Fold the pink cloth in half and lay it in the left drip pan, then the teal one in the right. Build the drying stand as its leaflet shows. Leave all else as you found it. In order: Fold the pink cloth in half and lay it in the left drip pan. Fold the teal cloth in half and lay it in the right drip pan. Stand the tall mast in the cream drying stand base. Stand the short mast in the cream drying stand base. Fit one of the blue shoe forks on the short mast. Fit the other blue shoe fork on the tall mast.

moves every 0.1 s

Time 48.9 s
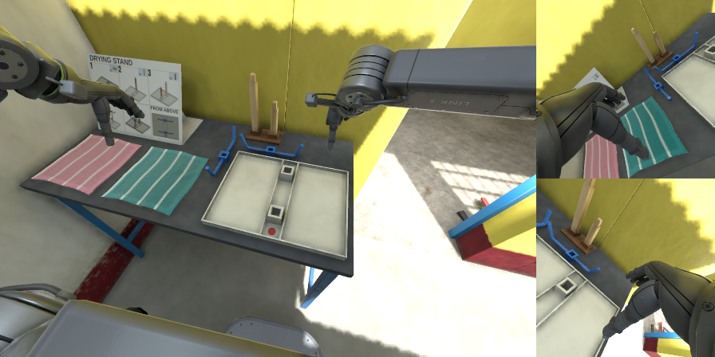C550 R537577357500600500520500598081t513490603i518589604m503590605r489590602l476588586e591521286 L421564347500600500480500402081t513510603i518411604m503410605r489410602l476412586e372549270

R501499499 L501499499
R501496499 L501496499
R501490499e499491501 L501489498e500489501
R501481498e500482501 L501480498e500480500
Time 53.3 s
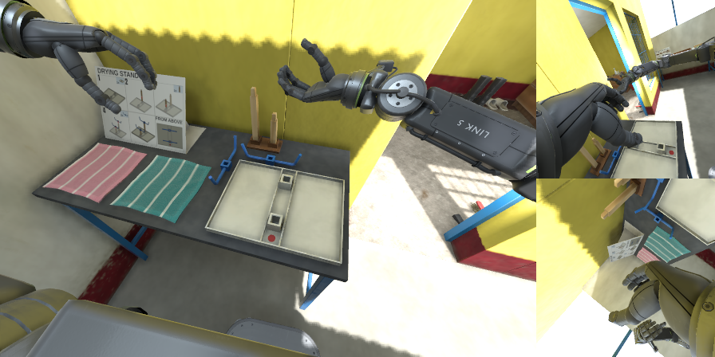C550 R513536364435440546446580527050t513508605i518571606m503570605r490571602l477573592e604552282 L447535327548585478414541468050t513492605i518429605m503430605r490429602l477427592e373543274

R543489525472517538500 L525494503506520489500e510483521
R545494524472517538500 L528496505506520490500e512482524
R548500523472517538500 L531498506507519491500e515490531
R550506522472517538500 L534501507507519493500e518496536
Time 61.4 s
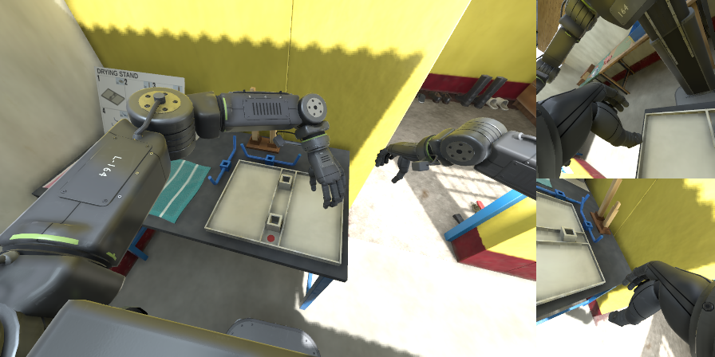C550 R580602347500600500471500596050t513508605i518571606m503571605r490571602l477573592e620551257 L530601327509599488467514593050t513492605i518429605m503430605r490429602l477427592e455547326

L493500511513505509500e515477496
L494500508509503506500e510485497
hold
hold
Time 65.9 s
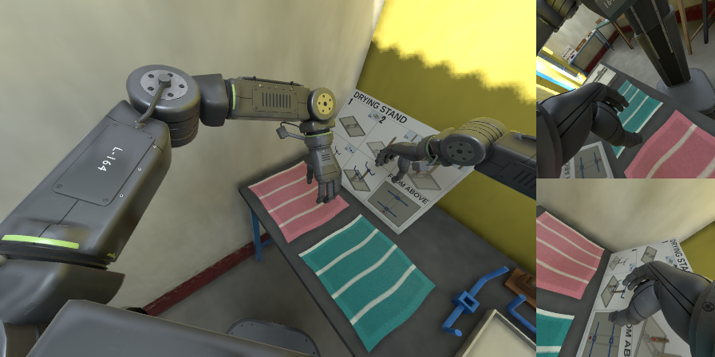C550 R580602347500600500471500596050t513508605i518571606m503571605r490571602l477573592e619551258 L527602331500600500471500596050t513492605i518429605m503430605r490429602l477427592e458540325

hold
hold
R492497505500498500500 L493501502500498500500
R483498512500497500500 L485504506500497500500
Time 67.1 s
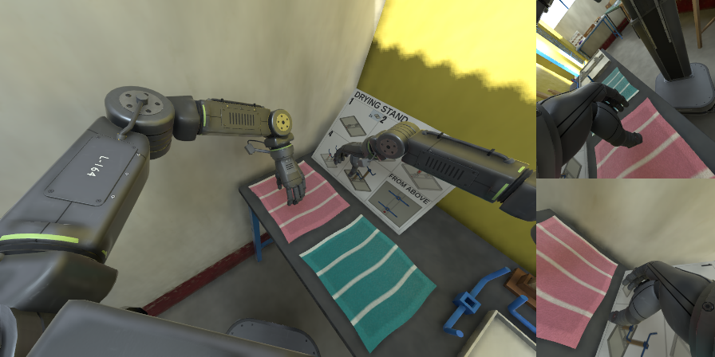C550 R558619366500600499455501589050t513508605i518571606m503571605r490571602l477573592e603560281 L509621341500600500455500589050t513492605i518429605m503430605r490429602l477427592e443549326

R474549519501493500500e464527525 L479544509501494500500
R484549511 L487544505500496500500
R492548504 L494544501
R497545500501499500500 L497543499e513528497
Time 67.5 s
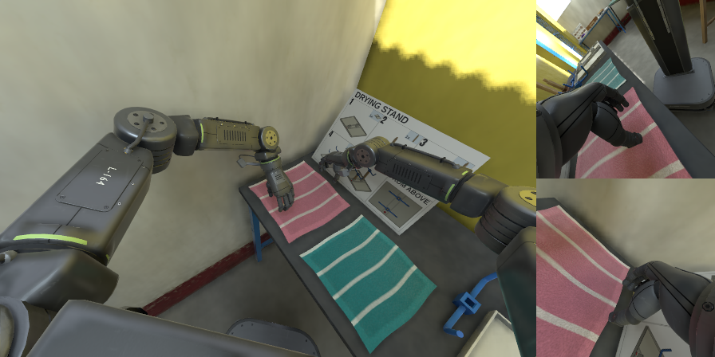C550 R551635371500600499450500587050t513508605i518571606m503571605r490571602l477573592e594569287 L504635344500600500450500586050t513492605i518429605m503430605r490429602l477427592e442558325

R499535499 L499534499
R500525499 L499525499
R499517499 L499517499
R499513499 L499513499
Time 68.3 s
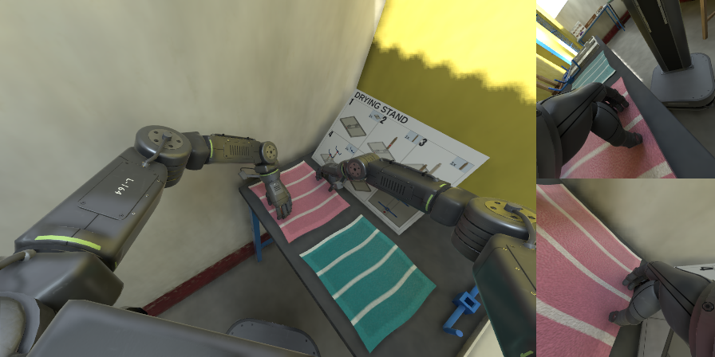C550 R551647372500600500450499586050t513508605i518571605m503571605r490571602l477573592e590575288 L504647344500600500450500586050t513492605i518430605m503430605r490429602l477427592e446566325

hold
Rt500501500r500495500l500496500 Lt500499500r500505500l500504500
Rt500506500i500497500m500498500r500494500l500494500 Lt500494500i500503500m500502500r500506500l500506500
Rt500511499i500495500m500497500 Lt500489499i500505500m500503500
Rt501513499i500494500m500496500 Lt501487499i500507500m500504500
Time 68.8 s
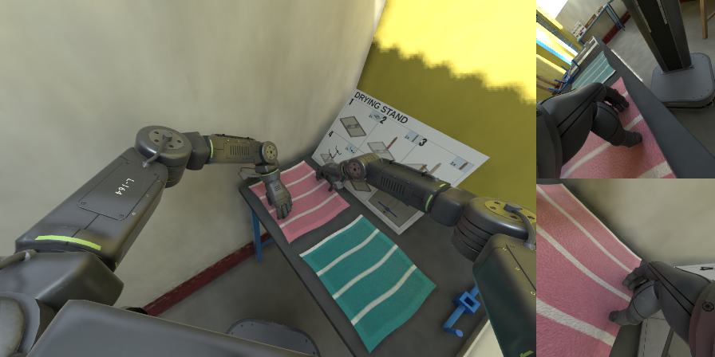C550 R551647372500600500450499586048t512510605i518570606m503571605r490566602l477567592e590576288 L504647344500600500450500586047t513490605i518430606m504430605r490434602l477433592e446566325

Rt501512499i500493500r500498500l500499500 Lt501488498i500507499m500505499r500503500l500502500
Rt501510498i500492499m500494499r500497500l500497500 Lt501490498i500508499m500506499r500504500l500504500
Rt500509498i500492499m500493499r500496500l500496500 Lt500492499i500508499m500507500r500505500l500505500
Rt500508498i500493499m500493499r500496500l500496500 Lt500494499i500507499r500504500l500504500
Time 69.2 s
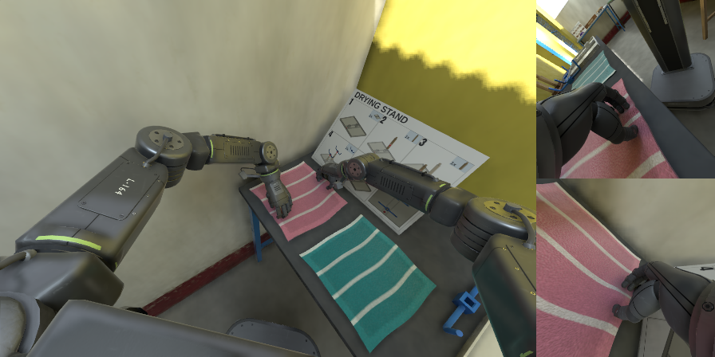C550 R551647372499600500450499586033t513521603i518565605m503567605r490563602l477564592e590576288 L504647344500600500450501586031t513478603i518436605m504435605r490438602l477437592e446566325

Rt500506499i500493499m500494500r500496500l500497500 Lt500495500i500507500m500506500r500504500l500504500
Rt500505499m500494500r500497500l500497500 Lt500495499i500507499m500506499r500504500l500503500
Rt500504500i500494500r500497500l500497500 Lt500495499m500506499l500503500
Rt500504500i500495500m500494500r500497500l500497500 Lt500495499i500506499m500506499r500503500l500503500
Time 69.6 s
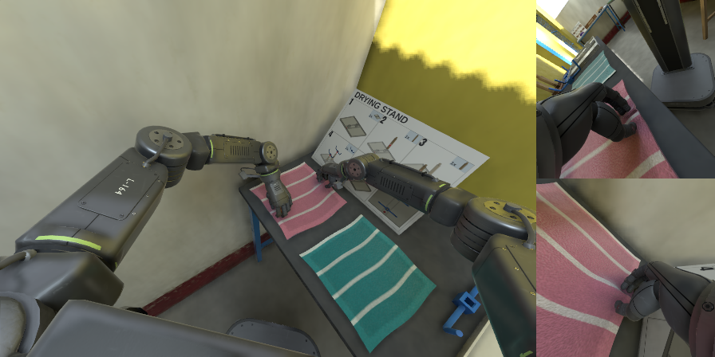C550 R551647372499600501449499586023t513526602i518560605m503564605r490559602l477560592e590576288 L504647344500600500450501586021t513473603i518442604m504439605r490443602l477441592e446566325

R500501498i500495500 Lr500503500l500503500
Rt500504499i500494499m500494499r500497500l500497500 Li500504500m500504500r500503500l500503500
Rt500504499i500494499m500494499r500497500l500497500 Lt501496499i500504500m500504500r500503500
Ri500494499m500494499r500497500l500497500 Lm500504500l500502500
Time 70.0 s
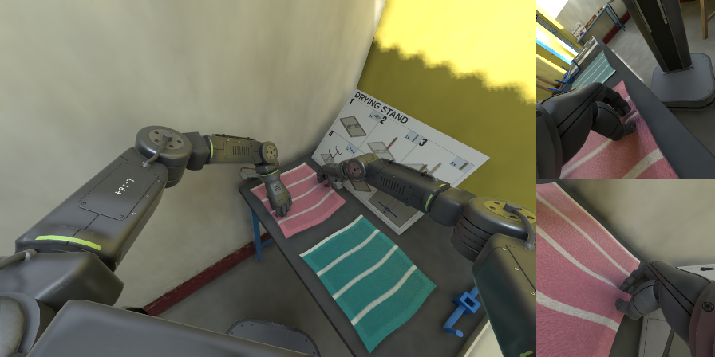C550 R551647372499600501450499586016t513530602i518557605m503560605r490555602l477557592e590576288 L504647344500600500450500586015t513471602i518445605m504442605r490446602l477445592e446566325

Rt500503500 Lt500496499i500504499r500503500l500502500
Ri500495499m500496500r500498500l500498500 Li500504499m500504499l500502500
Rt500503499m500496500r500498500l500498500 Lt500497499r500503500l500502500
Rt500503499i500495499m500495500r500498500l500498500 Li500504500
Rt500503499r500498500l500498500
Lt500497500m500503500
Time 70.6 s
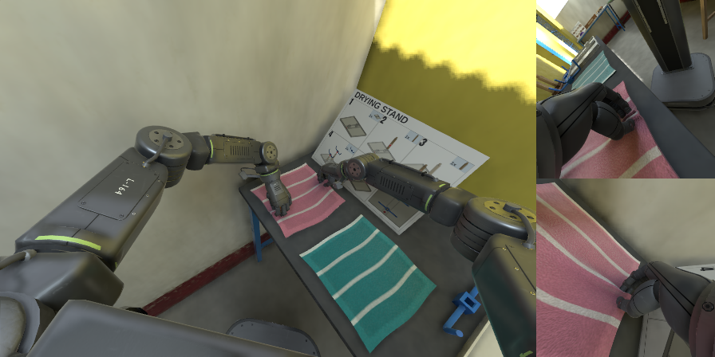C550 R551647372499600501449499586009t514533602i518552604m503556605r490551602l477552592e590576288 L504647344500600500450500586010t513469602i518448605m504446604r490449603l477448592e446566325

Rt500503499i500496499m500496499r500498500l500499500 Ll500501500
Rm500496499l500499500 Lt501496500i499504499m500503500r500502499
R500498498 L499498500t501495499i499505499m500504500r500503499l500502500
R500492498 L500492500m500504499
R499485498 L500485500i500505499m500505499r500503500l500502500
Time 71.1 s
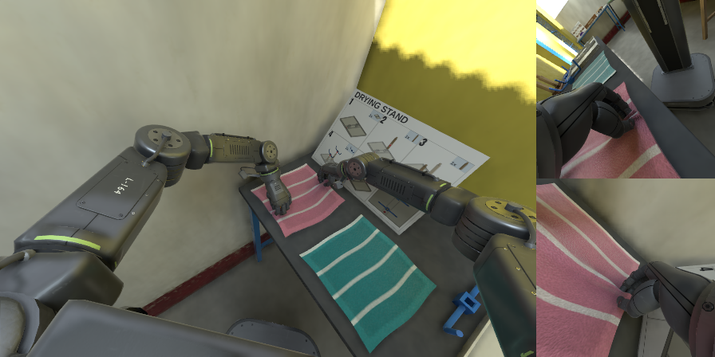C550 R551646372500600500449500586006t514534602i518551604m503553605r490549602l476551592e590575288 L504646344500600500450500586006t513467602i517449605m503448605r489452602l476450592e446565324

R499479498t500503499m500498499l500499500 L501480500t500495499i500505499l500502500
R498471497m500498500 L501471499r500502500
R499461497e510478500 L500461498t500494498i500505498m500503499l501502500e492475504
R499451498r500499500e511473501 L500451499i500506498m500504499r500502500e490468503
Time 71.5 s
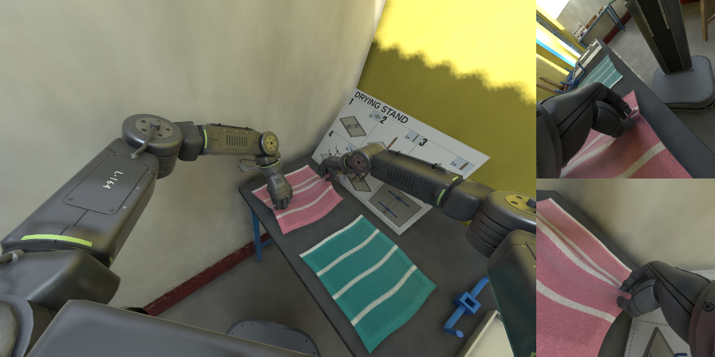C550 R551637371500600500450500586005t514534602i518551604m503551605r490549602l476550592e593571287 L504636344500600500450500586005t513467603i517450605m503449605r489454602l477452592e443560325

R500445498t500504499i499497499e512470499 L500445499e489466503
R499441498 L499442499l500501500e489467501
R499440498l500499500 L499440498500499500500e490467500
R499437498500498500500i500496499m500498499r500499500 L501438495500498500500t501493498e490464498
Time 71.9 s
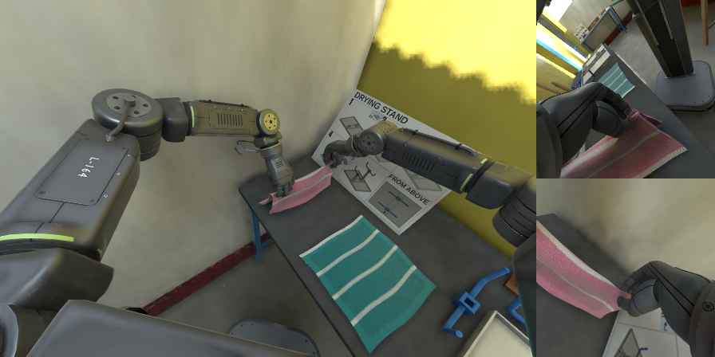C550 R551619371500600500449500586005t513534602i517551604m503551605r490548602l476550592e597561287 L504618344500600500449500586005t513467603i518450605m503450605r489455602l477453592e439549326

R501434498500496500500 L504435491500496500500
R505433494500494500500 L510435485499495500500
R510437487500493500500 L516438477499494500500i500506498e495465494
R517446479500493500500 L524447468499494500500
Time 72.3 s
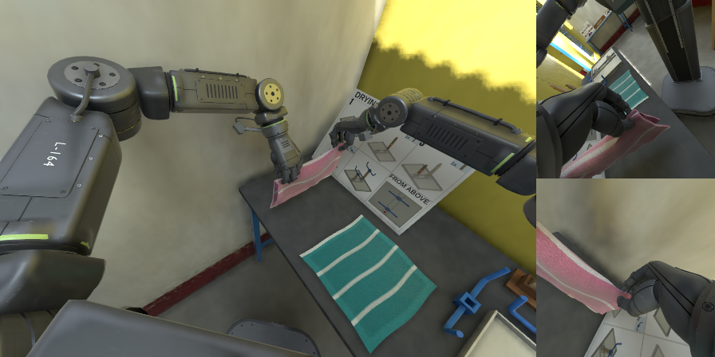C550 R553598369500600500444500583005t514534602i517551604m503551605r490547602l476549592e601552285 L508598339500600500444500583004t513467603i518450605m503450605r489455602l477453592e436537324

R524458471500493500500 L531458460500493500500
R530471463499493500500 L537471453500493500500
R535482458499493500500t500504499 L541482448500493500500r500501500e515489499
R537491455499493500500 L543490445499494500500
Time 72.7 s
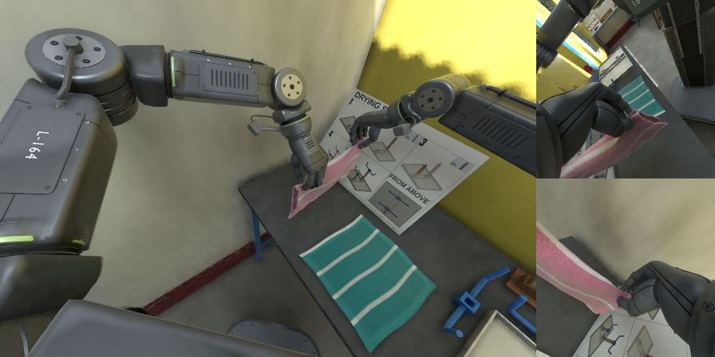C550 R562589358500600500438500579004t514534602i517551604m503551605r490547602l476549592e609549276 L519589325499600501438499579004t513467603i518450605m503450605r489455602l477453592e438529323

R538496454500493500500 L545496443499494499500l500501500
R534499456500494500500t500504499e526501458 L541498447499494499500
R529500462499495500500e520501464 L535500454500494499500
R521500472499496500500e513500475 L525500467
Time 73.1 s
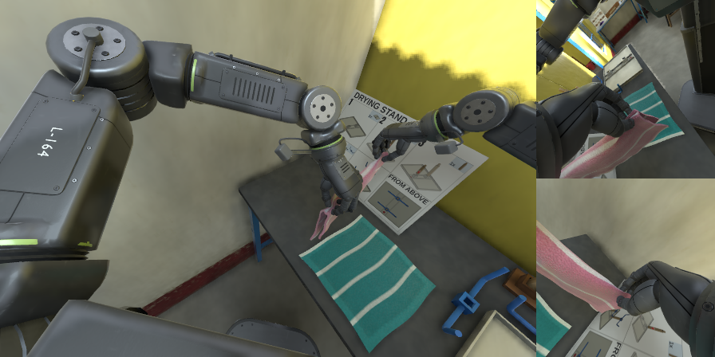C550 R572589346500600501434499575004t514534602i517551604m503551605r490547602l476549592e617549262 L532589310499600501434499575004t513467603i518450605m503450605r489456602l477454592e446527323

Ri500495499l501499500e507501486 L514500480
L505500491
Rr500499500
Rt500505499m500497500
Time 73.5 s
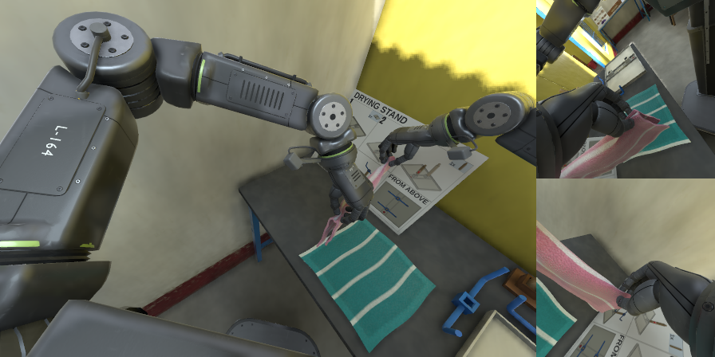C550 R574589343500600500432500574004t514534602i517551605m503551605r490547602l477548592e619550259 L534589306500600501433499574004t513467603i518450605m503450605r489456602l477454592e449525322

hold
Rt500505498l500499500
Rt500506498i500494499m501497499r500499500
Rl500499500
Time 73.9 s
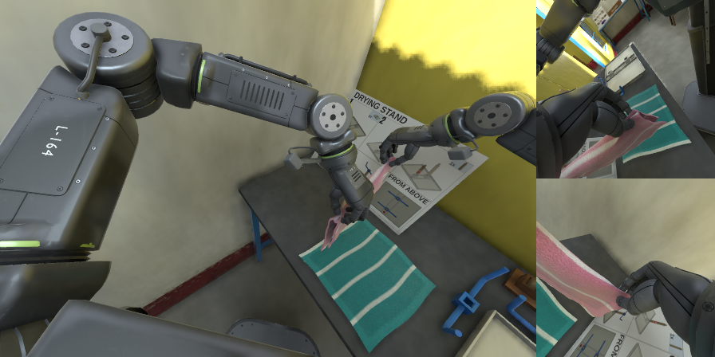C550 R574589343500600500432500574004t514534603i518550605m503550605r490546602l477548592e619550259 L534589306500600501433500574004t513467603i518450605m503450605r489456602l477454592e449525322

R497500500i500494498r500499500l500499500
Rt500507498i500493498m500496499r500499500l500499500
Rr500499500
hold
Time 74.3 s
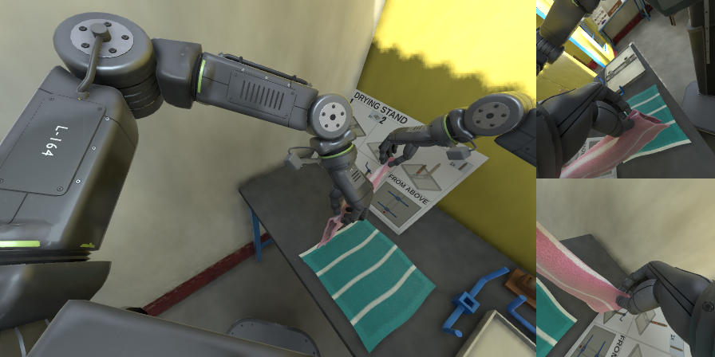C550 R574589343500600500432500574003t515534603i518550605m503549606r490545602l477547592e619550259 L534589306500600500433500574004t513467603i518450605m503450605r489456602l477454592e449525322

Rt499508497m500496498r500499500l500499500
Rr500499500
Rl500499500
hold
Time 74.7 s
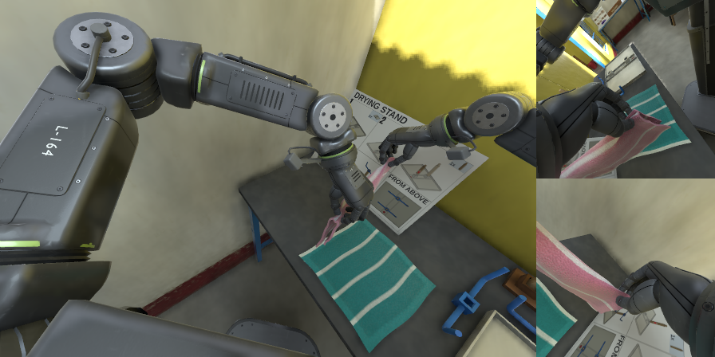C550 R574589343500600500432500574003t514534603i518550606m503549605r490544602l477546592e619550259 L534589306500600501433500574004t513467603i518450605m503450605r489456602l477454592e449525322

hold
B498497496
B492490484
B484480468
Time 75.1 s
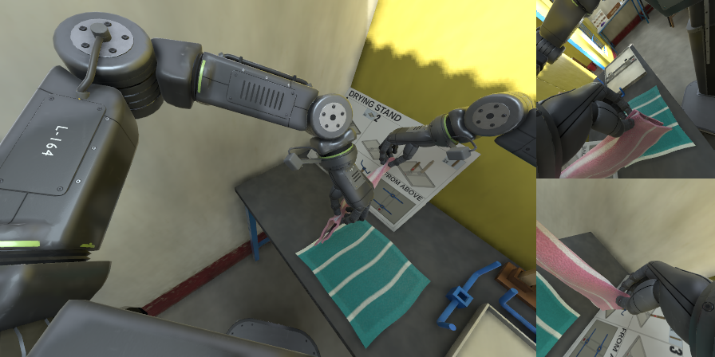C550 R574589342500600499432501574003t514534603i518550606m503549605r490544602l477545592e620549259 L535589305501600500433500574004t513467603i518450605m503450605r489456602l477454592e449525321

B476471453
B470464441
B467460434
B466459432
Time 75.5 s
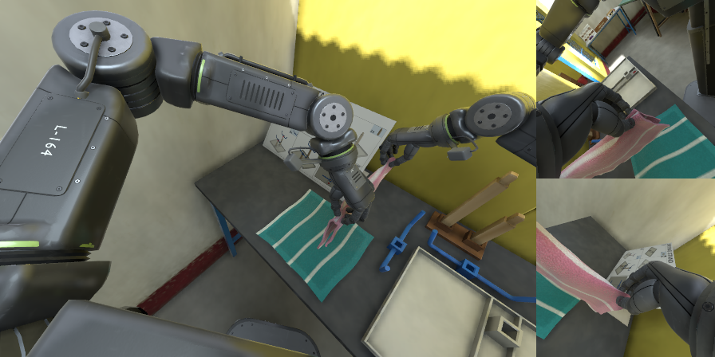C550 R574589343500600500432500574003t514534603i518550606m503549605r490544602l477545592e616550264 L534589306500600501433499574004t514467603i518450605m503450605r489456602l477454592e444525323

B467461435
B470465443
B476472454
B484481468
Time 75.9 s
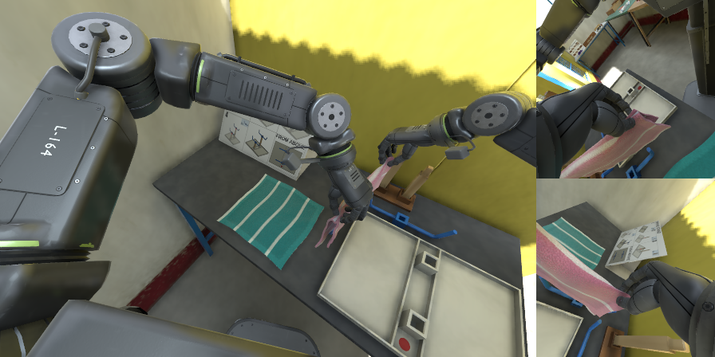C550 R573589344499600500432499574003t514534603i518550606m503549605r490544602l477545592e616550263 L533589307500600501433499574004t514467603i518450605m503450605r489456602l477454592e445525324

B493491485
hold
hold
hold
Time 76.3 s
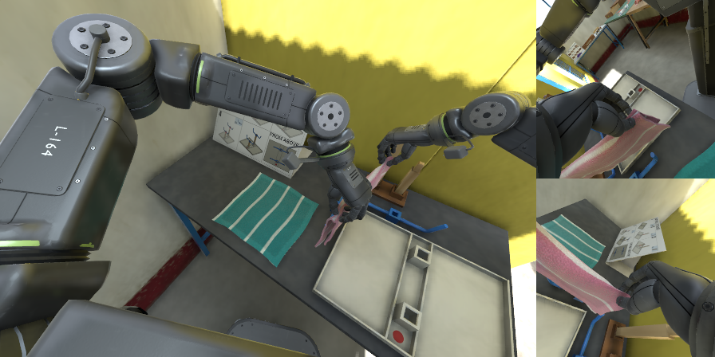C550 R574589343500600499432500574003t514534603i518550606m503549605r490544602l477545592e620550259 L534589306500600500433500574004t514467603i518450605m503450605r489456602l477454592e449526322

L502499496500500500500
hold
L500499497
hold
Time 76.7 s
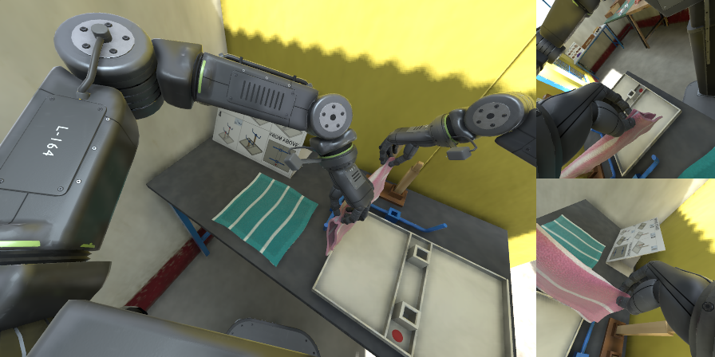C550 R574589343500600500432500574003t514534603i518550606m503549605r490544602l477545592e619550259 L534589306500600500433500574004t514467603i518450605m503450605r489456602l477454592e449526323

hold
hold
R505494492500499500500 L507495490500499500500e506503501
R512490484500497500500 L516491480500497500500e511508502
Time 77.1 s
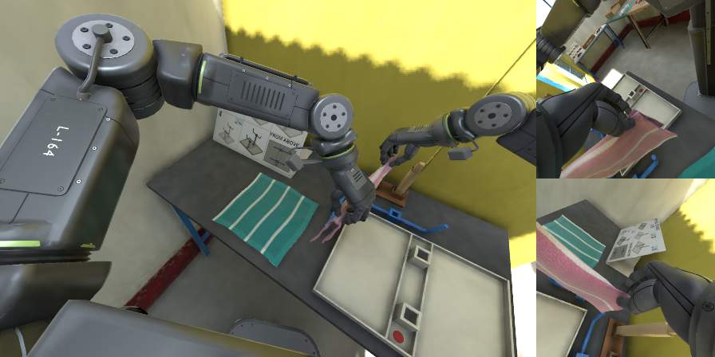C550 R575589342500600500432500573003t514534603i518550606m503549605r490544602l477545592e620550258 L535588305500600500432500573004t514467603i518450605m503450605r489456602l477454592e450526322

R521495473500495500500 L527496467500495500500e523506500
R528504465500493500500 L536504456500493500500e535501496
R532513460500492500500 L542513449500492499500
R535519457500492500500 L545519446500492499500
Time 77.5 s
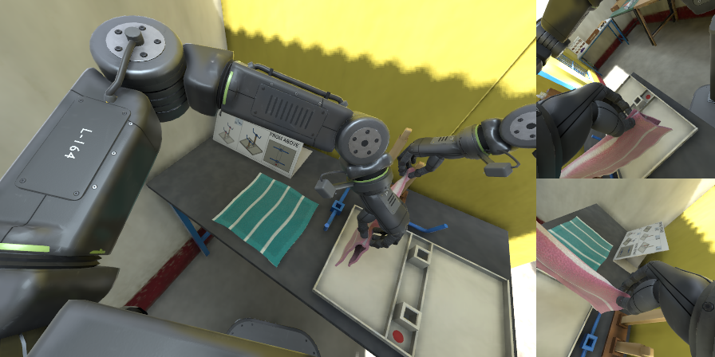C550 R583590332500600500427500568003t514534603i518550606m503549605r490544602l477545592e623550248 L546590292499600500427499568004t514467603i518450605m503450605r489456602l477454592e459526321

R535524456500492500500 L545525445500492499500e555507487
R534528457500492499500 L544529446500492499500e555519487
R530531461499492499500 L541532450500492499500e551529488
R526534466499493499500 L536534456499493499500e546536488
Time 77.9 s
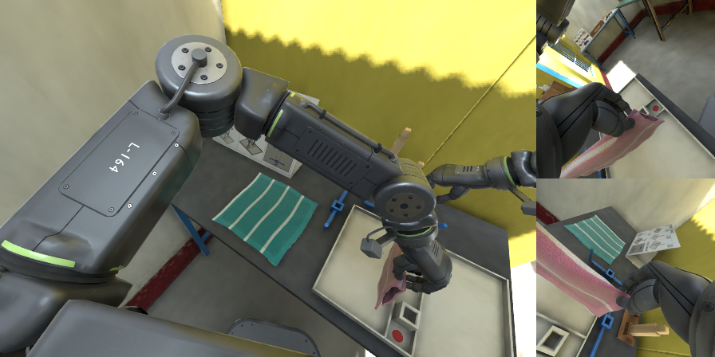C550 R594599319500600500421500562003t514534603i518550606m503549605r490544602l477545592e625552235 L560599276499600500422499562004t514467603i518450605m503450605r489456602l477454592e476530317

R516537477499494500500 L525537469499494499500i499507498e532541493
R506539488 L513539482e517547499
R496540499 L499540495500497498500m500504499e500549506
R487540506e500506508 L489540505t501492498e489552509
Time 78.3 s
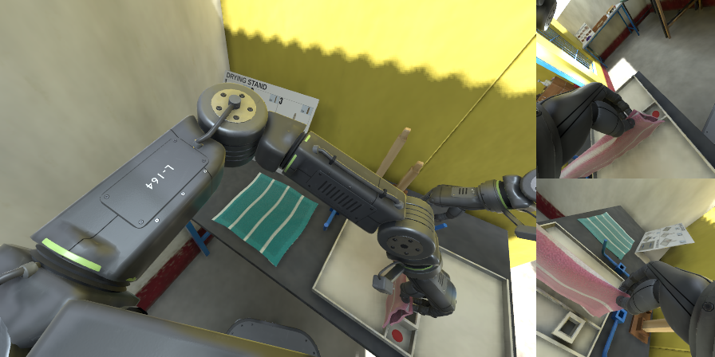C550 R596612316500600500419500558003t514534603i518550606m503549605r490544602l477545592e625553232 L564611271500600499419500558004t513467603i517450605m503451605r489456602l477454592e483543316

R480538511e497511521 L481538511e479552511
R476535514 L476536514t501492497e472554510
R474534516 L473535516t501492497i500508498m501504498r500501500l500501500e468552508
R472533517 L472535517e466554504
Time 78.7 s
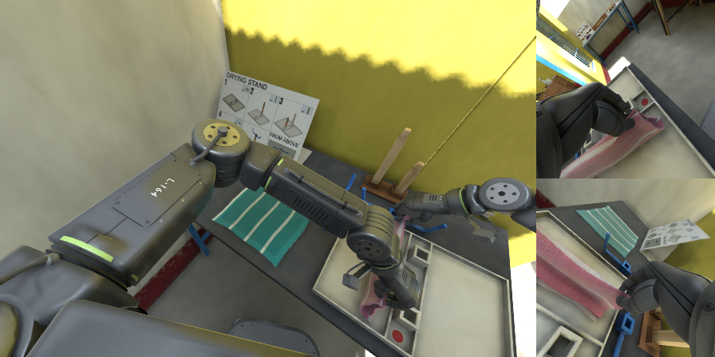C550 R590623320500600499419500558003t514534603i518550606m503549605r490544602l477545592e624557239 L558623275501600499419501558004t513467603i518450606m503451606r489456602l477455592e475559320

R472533517 L472535517e465550501
R472533518 L472534517m500504498
R471533517 L471534518t500491497
R472532518 L471533518
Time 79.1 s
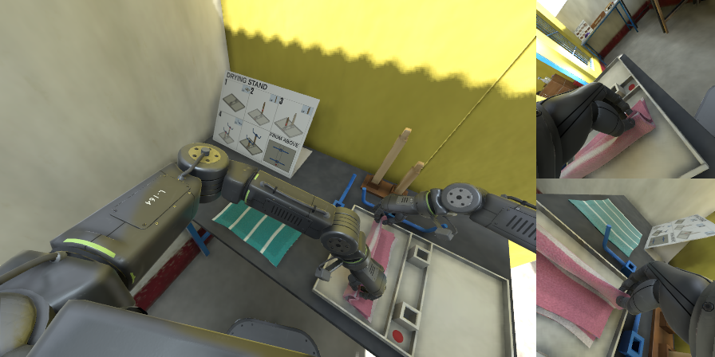C550 R581634326500600499419500558003t514534603i518550606m503549605r490544602l477545592e622562248 L549634281501600499418501558004t513467603i518451606m504451605r489457602l477455592e464573320

R473530516 L473531517501500501500
R476527514 L477527514
R483518509 L483519509
hold
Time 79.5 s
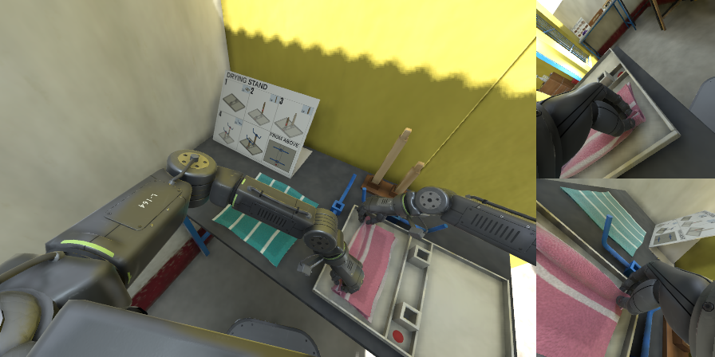C550 R575642330500600499419500558003t514534603i518550606m503549605r490544602l477545592e618567255 L543642286500600500419500558004t513467604i518451606m503451605r489457602l477455592e457577320

R496503501 Lm500504499
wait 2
Lm500505498r500501500l500501500
Lm500504498
Rt499501499i499499499m500502499r499506501l499506501 L499499500t500497499i500501499m500498499r500494501l499495501
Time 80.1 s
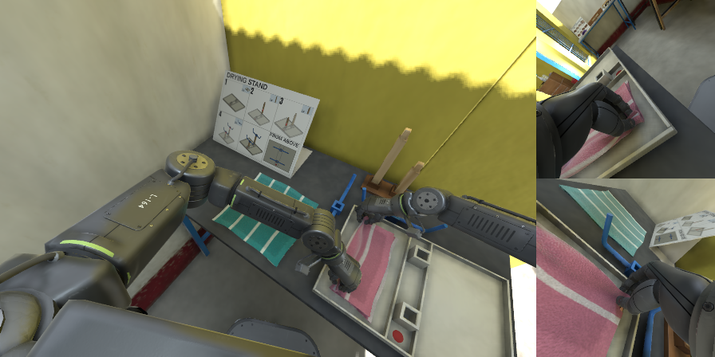C550 R574643331500600499419500558003t514534603i518550606m503549605r490544602l477545592e618568256 L542643286500600500419500558004t513468604i518451606m503452606r489458602l477456592e456577320

Rt499487501i499510500m500512500r500513501l499516501 Lt500511501i500489500m500488500r499482501l498486501
R499498499t499478501i500517500m500517500r500522500l500521500 Lt499521501i500484500m500482500r500479501l499478500
Rt499478501i500516500m500515500r500516499l500514500 Lt500521500i500483500r501486499l501482499
Rt499487501r500508499l501509499 L499499499t500513500m500491500r501492499l501489499
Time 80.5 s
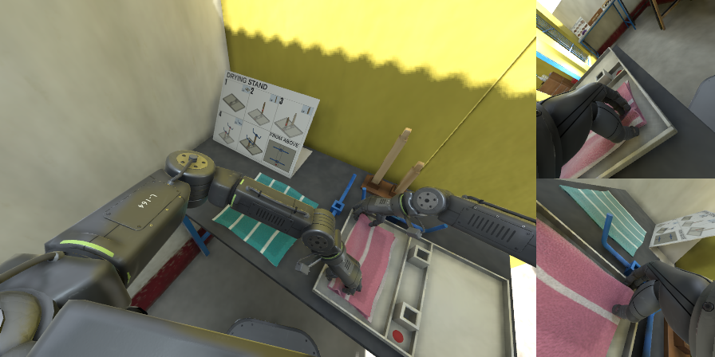C550 R574643331500600500419500558037t513516604i518565606m503565605r489564603l476565593e618568256 L542643286500600500419500558037t513485605i518436606m503435606r489438603l475436593e456577320

Rt500495500i500503500r500505499l501505499 Lt500505500r500494499l501494499
Rt500499500 Lt500501500i500499500
R499497500 L499497499
R499487500r500501500 L499487499
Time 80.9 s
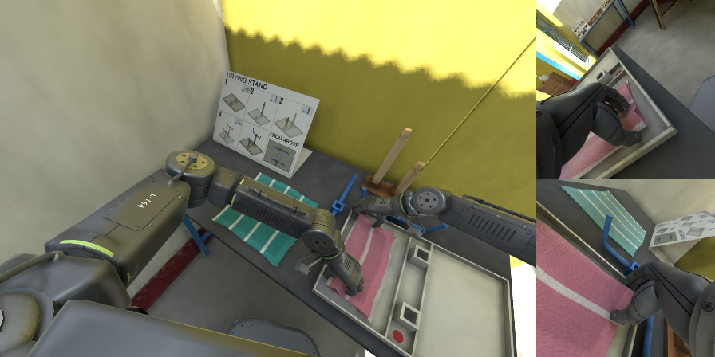C550 R574643331500600499419500558045t513511604i518568606m503568605r489568602l477570592e618568256 L542643286500600500419500558045t513490605i518432606m503432606r489432602l476430592e456577321

R499474500t500498500i500502500m500502500r500503500l500503500 L499474499t500502500i500498500m500498500r500497500l501498500
R498462499t500497500e506482495 L499462499
R497456500m500502500 L497457501t500502500m500498500l500498500
R489460504t500499500 L489460505l500499500
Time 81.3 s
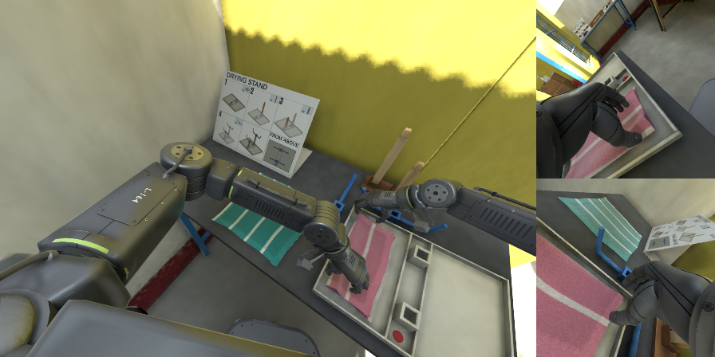C550 R574633331500600500419500558049t513508604i518570606m503570605r489571602l477573592e619563255 L542633286500600500418500558049t513491605i518430606m503430605r489429602l477428592e455572322

R480468511 L479468510e476478508
R465478520 L465478519e462483506
R453485527 L452486527e449486503
R444492532 L444492532499501500500e440490499
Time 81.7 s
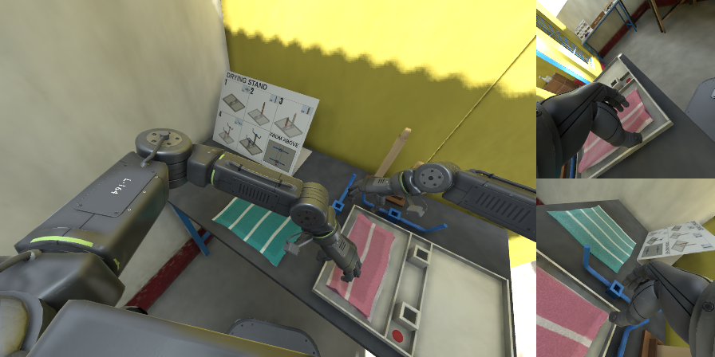C550 R565625336500600499419500558050t513508604i518570606m503570605r489571602l477573592e617561261 L533625292500600501418500558049t513492605i518430606m503430605r489429602l477427592e445566325

R440496534 L439496534
R438499534 L438500535
R438501534501501500500e460504549 L437502535
R437502535e456504547 L437503535
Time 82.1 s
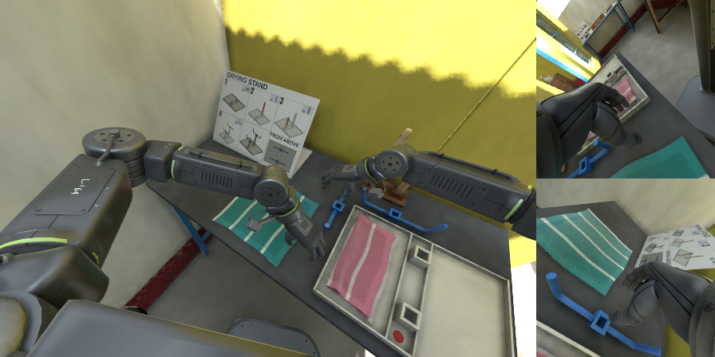C550 R547624348500600499419501558050t513508604i518570606m503570605r489571602l477573592e608562276 L515624303501600500419501558049t513492605i518430606m503430605r489429602l477427592e425564322

R437502535e451504546 L436504535
R437504536e447508542 L436505535
R439506535e443509539 L437507535
R442510533e442511533 L442511533500501500500
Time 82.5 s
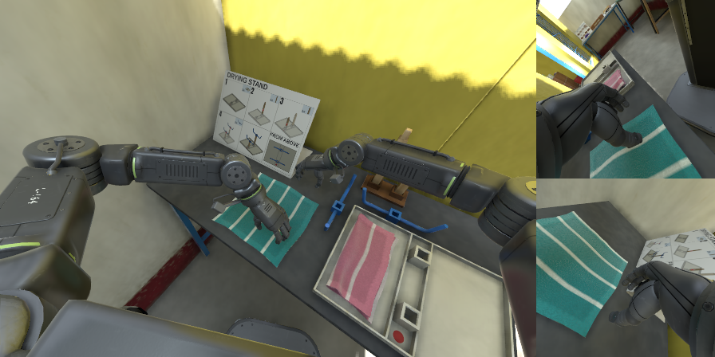C550 R528626359500600499419501559050t513508604i518570606m503571605r489571602l477573592e592564290 L496625314501600500419501559049t513492605i518430606m503430605r489429602l477427592e408563315

R449514529 L448515529
R461522521 L461522522
R475530514 L474530514
R487538506 L486537507
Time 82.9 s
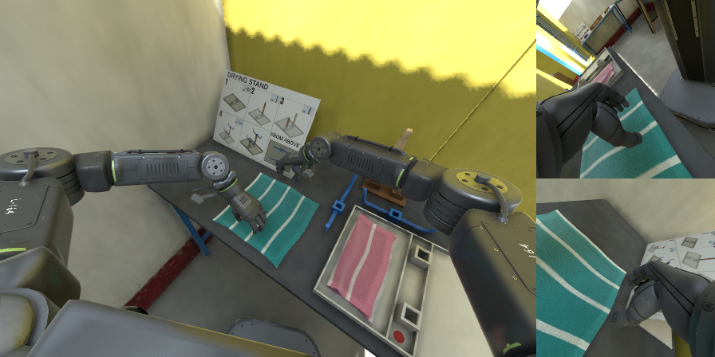C550 R515632368500600499419501559050t513508604i518570606m503571605r489571602l477573592e577569297 L482632323501600499419501559049t513492605i518430606m503430605r489429602l477427592e401565309

R495542502 L494542502e508516501
R499537500 L499537500501500501500e510515503
R500529499 L500529499
R501521498 L500521499
